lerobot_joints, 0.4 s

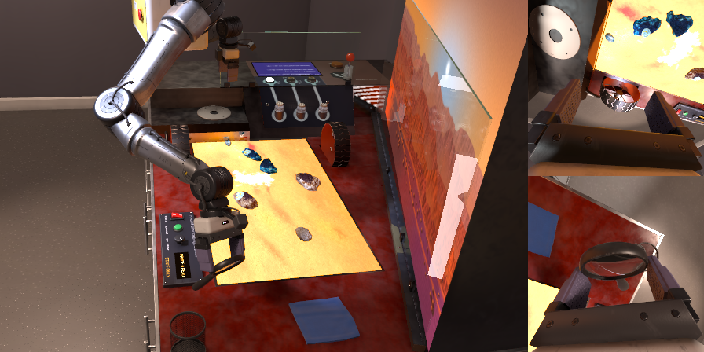R joints -51 23 63 89 38 -59 13, -55 -769 994, 2 -47 -88, -90 -39 19, 82. L joints 12 39 -46 143 39 -115 68, 256 176 1077, 0 0 -100, 0 -100 0, 94. Torso joints 572. Base. Camera -343 -1648 1757, 34 79 -50, 93 -36 6
{"right_j1.pos": -51.4, "right_j2.pos": 23.2, "right_j3.pos": 63.3, "right_j4.pos": 89.0, "right_j5.pos": 38.3, "right_j6.pos": -58.6, "right_j7.pos": 13.3, "right_grip.pos": 87, "left_j1.pos": 11.8, "left_j2.pos": 38.7, "left_j3.pos": -46.4, "left_j4.pos": 142.5, "left_j5.pos": 39.1, "left_j6.pos": -114.9, "left_j7.pos": 68.0, "left_grip.pos": 100, "t1.pos": 571.9, "forward.pos": 0.0, "left.pos": 0.0, "turn_left.pos": 0.0}

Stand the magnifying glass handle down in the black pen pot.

{"right_j1.pos": -50.7, "right_j2.pos": 25.8, "right_j3.pos": 72.9, "right_j4.pos": 71.7, "right_j5.pos": 54.0, "right_j6.pos": -44.5, "right_j7.pos": 2.4, "right_grip.pos": 77, "left_j1.pos": 11.9, "left_j2.pos": 38.7, "left_j3.pos": -46.4, "left_j4.pos": 142.5, "left_j5.pos": 39.0, "left_j6.pos": -115.0, "left_j7.pos": 68.0, "left_grip.pos": 100, "t1.pos": 571.9, "forward.pos": 0.0, "left.pos": 0.2, "turn_left.pos": 0.0}
